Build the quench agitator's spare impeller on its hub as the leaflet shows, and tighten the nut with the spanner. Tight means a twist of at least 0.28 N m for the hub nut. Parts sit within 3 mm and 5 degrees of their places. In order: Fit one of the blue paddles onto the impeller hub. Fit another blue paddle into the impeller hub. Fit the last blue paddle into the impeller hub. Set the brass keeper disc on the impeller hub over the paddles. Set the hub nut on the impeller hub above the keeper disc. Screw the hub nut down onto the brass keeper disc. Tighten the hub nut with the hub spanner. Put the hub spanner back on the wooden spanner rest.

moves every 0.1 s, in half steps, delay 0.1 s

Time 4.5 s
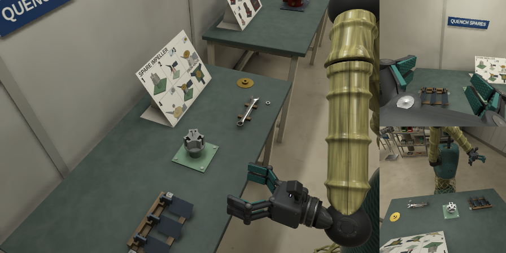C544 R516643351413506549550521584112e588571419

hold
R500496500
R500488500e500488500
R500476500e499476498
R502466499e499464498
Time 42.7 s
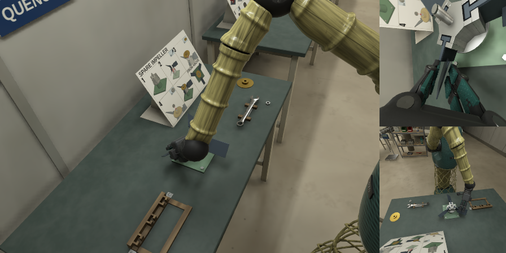C544 R467707439462570560537571441025e547566436

R515464475
R517432472
R515406480498502501500
R521398505492514510500
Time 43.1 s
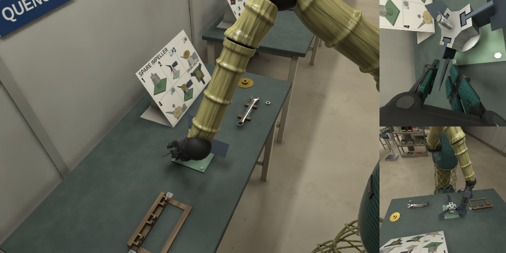C544 R470696435462570560537571441026e553556433

R526406535486528522503
R537440569474546537503e569462577
R548472593465562548500e566486601
R553492604461568553500e567500609
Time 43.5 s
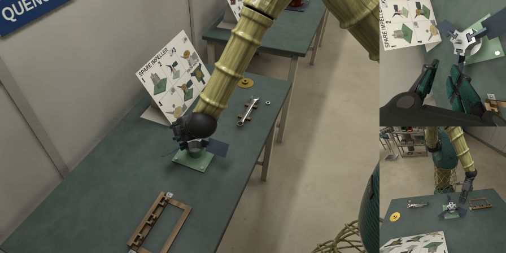C544 R477680444463571560505566425029e568547448

R553494604462570555500e572508610
R555492603464572553500e577514614
R557492602464572553500e583520613
R553492604464570553500e591526610
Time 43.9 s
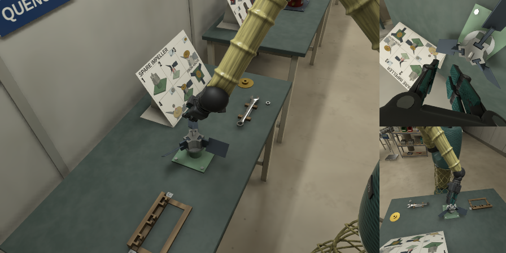C544 R489678466464573558443532424029e585550472

R553494604464572553500e598536610
R555492603465572552500e602542605
R556496600465572552500e606550600
R556500600465572552500e609558593
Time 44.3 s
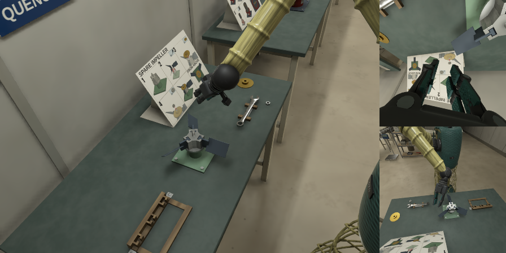C544 R501677489465574557408485463029e608559495

R556506600465574552503e610568588
R558510596467574551500e610576580
R559516595467574551505
R559520595466574550500
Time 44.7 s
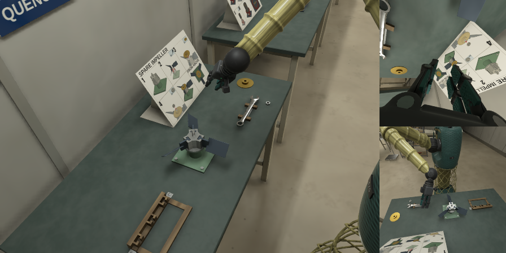C544 R511679508466576556414451515032e626570509

R560526592466574550504
R562530591469574550500
R562532591469576550504
R562534591469576550500
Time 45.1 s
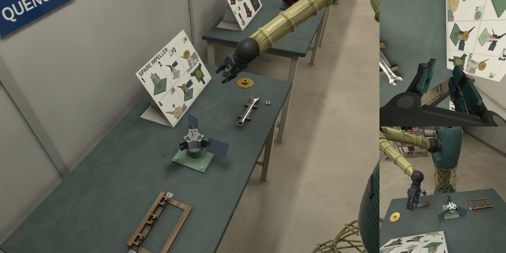C544 R526685530468578554468438571043e655596523

R562534591469576550504
R563534590469576547500
R562534588469576547504
R560534589470578549500
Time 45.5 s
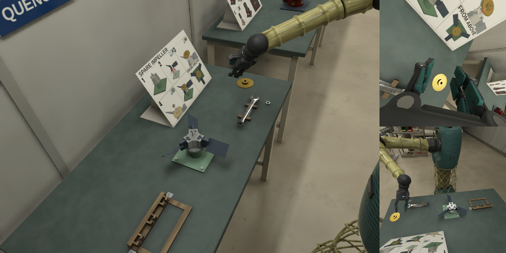C544 R540693550470580552534458584051e675618526

R559536588471576546503
R551546579475566538500
R539560565482552531500
R519572543489532519500
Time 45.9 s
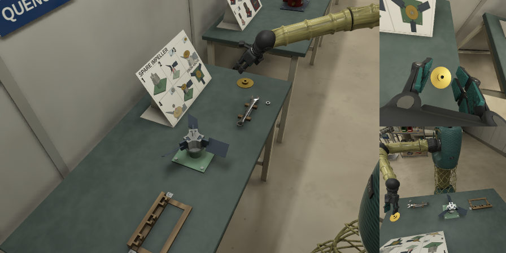C544 R552703569471581551581493558056e685632525

R506578523497516509500
R496564508
R494546499
R496520493500498500500
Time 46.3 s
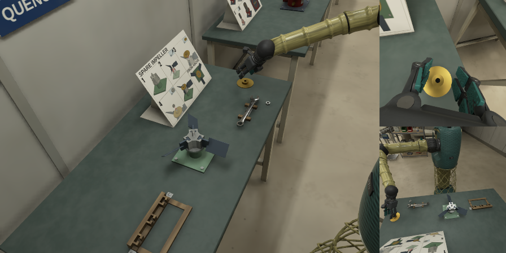C544 R553718575471581551588500548056e680627526

hold
hold
hold
R497500495
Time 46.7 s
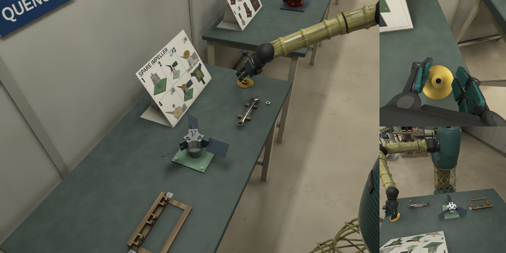C544 R553720575471581551587501549056e679627526

hold
hold
hold
hold
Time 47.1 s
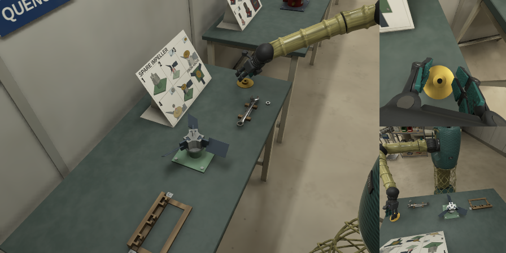C544 R553720574471581551587500549056e679627526

hold
R501504502
R501506502
hold
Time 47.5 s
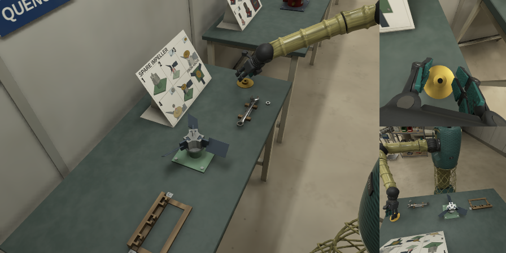C544 R553720574471581551587500549056e679627526

hold
hold
R501512504
R499524506
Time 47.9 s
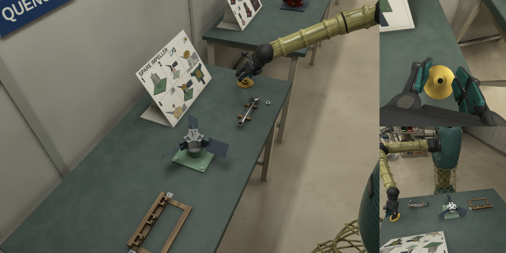C544 R553720574471581551587500549056e678627526

R498526504
R498522501
hold
R499502496500500500460
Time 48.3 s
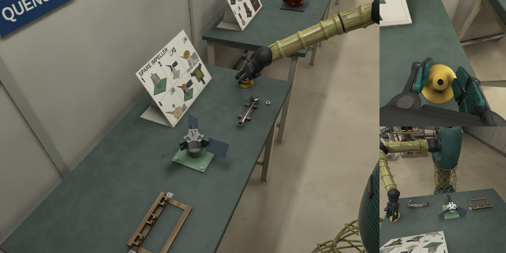C544 R552725575471581551587500549056e675625527

R501502497500500500460
R501504497500500500460
R499506498500500500467
R500502500
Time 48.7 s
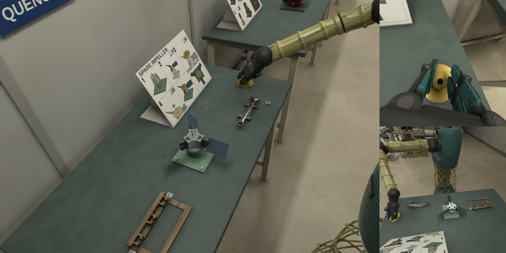C544 R552725575471581551587500549031e675625527

R500486500
R498464497
R489436483500498500500
R481422462500494500500
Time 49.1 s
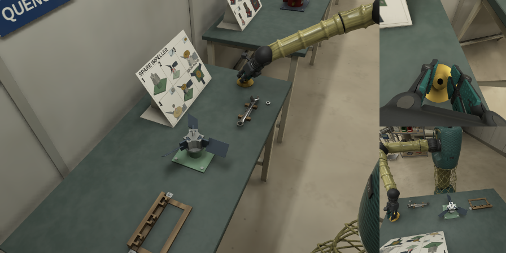C544 R552721575471581551587500549031e678626526

R464426433500488500500
R449436407502484499500
R440440393502484499500
R438440390500482500500
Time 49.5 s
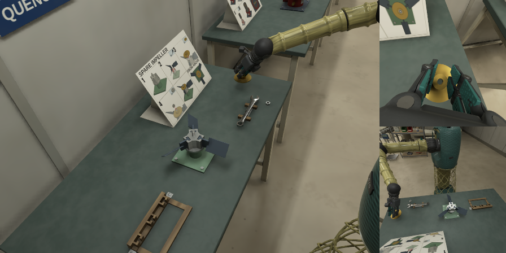C544 R545707562466581548582500557031e676622526

R439442389500482500500
R441442391500482500500
R440444393500482500500
R441446395500480500500e464468497
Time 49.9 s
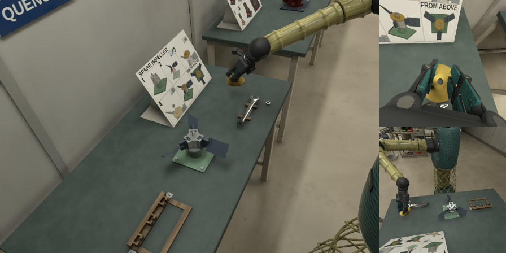C544 R534697543461581544576500566031e668613526

R443448398500480500500e463470496
R446450402500482500500e462466494
R445454404498482501500
R446462406497482499500
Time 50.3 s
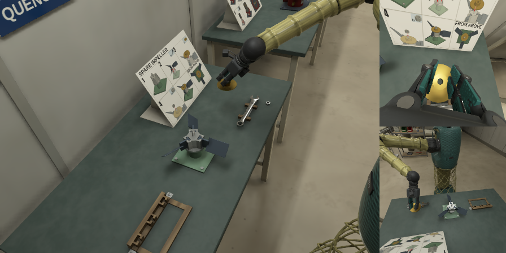C544 R521685520456580540566499575031e656601525

R446468409498482501500
R447476410498482501500
R444482403498480501500
R441484391500480500500
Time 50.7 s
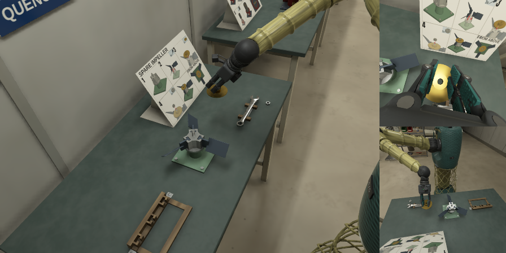C544 R508678497450581532554500584031e638588520

R439488384500482500500
R440492386500482500500
R441496391498482501500
R443502398498482501500e413488467
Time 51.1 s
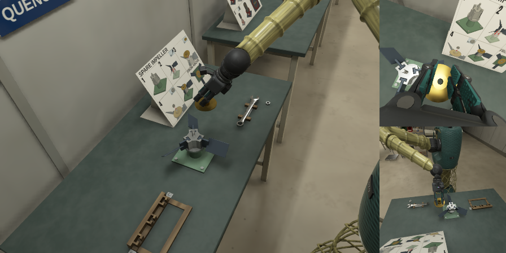C544 R496676476447581527544499590031e622582514

R450516408498484501500e418496468
R457528423498486501500e428504472
R475536452
R493536483500496500500
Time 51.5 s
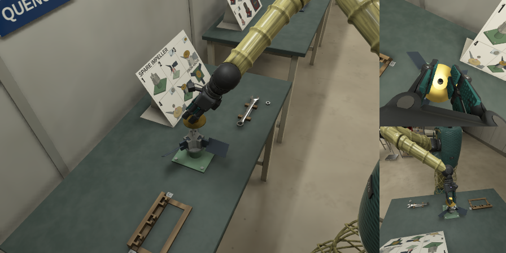C544 R484681455444581519533500595031e602581506

R501524502
R501508502
hold
hold
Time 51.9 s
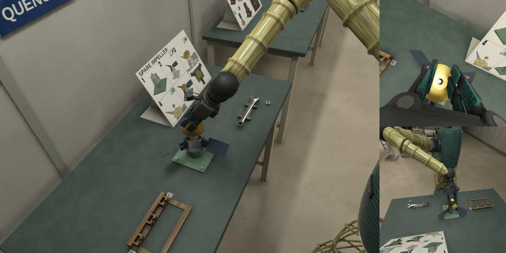C544 R483685454444581518532500595031e601582507

hold
hold
hold
hold
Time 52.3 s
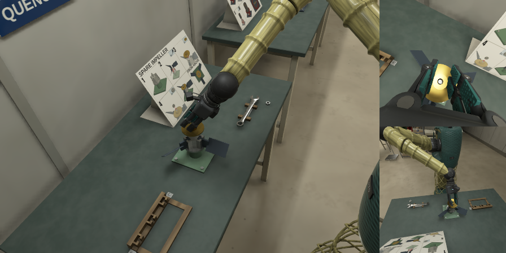C544 R483685454444581519532500595031e601582507

R501496497
R501494497
hold
hold
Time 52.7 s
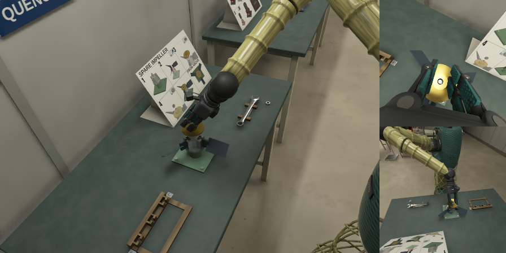C544 R483685454444581519532500595031e601582507

hold
R500500500
R501504502
R501508502
R501510502
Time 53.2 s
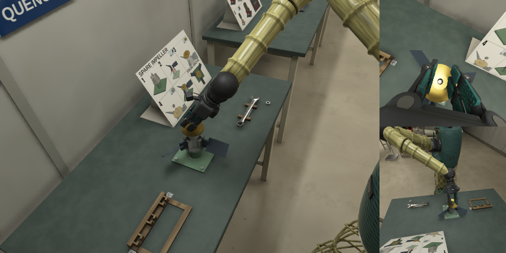C544 R483685454444581519532500595031e601582507

R501510502
R500510500
R500510500
R502510499
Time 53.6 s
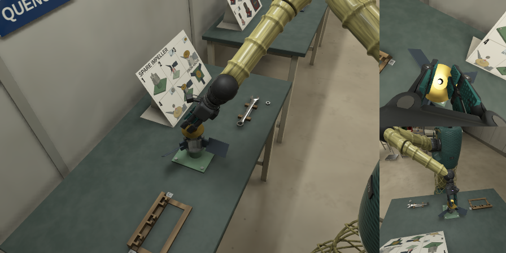C544 R483688455444581519532500595031e600584507

R502508499
R501508497
R501510497
R502510499
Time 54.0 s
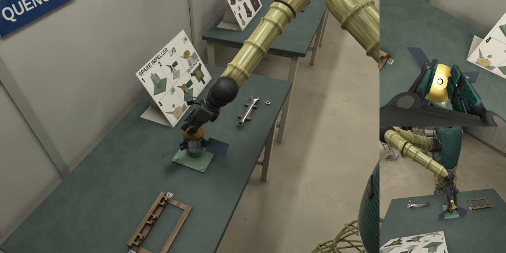C544 R483691455444581519532500595031e599585507

R500508500
R502508499
R502510499
R501510497
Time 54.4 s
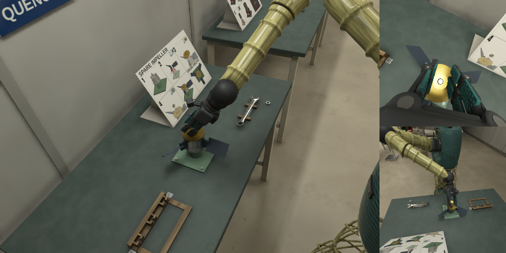C544 R483693455444581519532500595031e598586507

R499510498
R500510500
R502506499
hold
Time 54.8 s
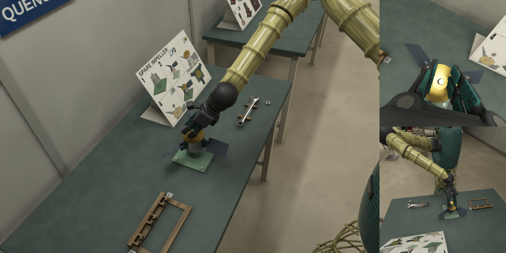C544 R483696455444581519532500595031e597588508

hold
hold
R500500500501500497518
hold
R499498498500500500500
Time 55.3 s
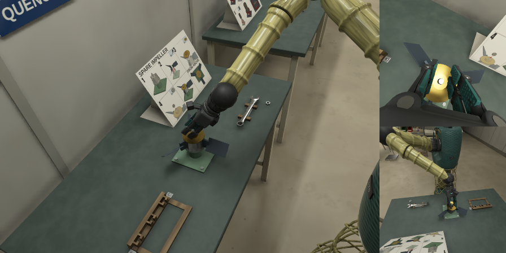C544 R483696455445581519532500595037e597588507

hold
R502490499
R502472499
R509452506500502500500
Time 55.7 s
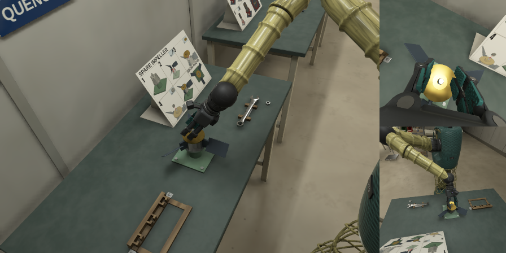C544 R483693455445581519532500595049e598586507

R525438519500506500500
R550450539499510498500
R575486558498514497500
R589514570499518496497
